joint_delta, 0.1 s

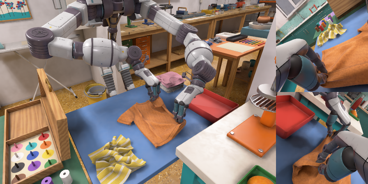R joints 95 51 -97 119 31 -65 79, 669 -133 71, 5 1 -100, 100 9 5, 0, tips 22 57 150, 35 69 154, 6 67 153. L joints 89 14 -78 55 107 -43 -57, 879 -126 52, 11 -22 -97, -22 95 -24, 0, tips 22 -53 151, 31 -67 153, 6 -66 153. Torso joints 486. Base. Camera 1302 -621 585, -73 46 -51, 55 83 -5

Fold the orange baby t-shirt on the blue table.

R509509497494524523462500t504525488i495479490m501491496 L498508491518482540582500t503473487i498519491m501508495 B500500500
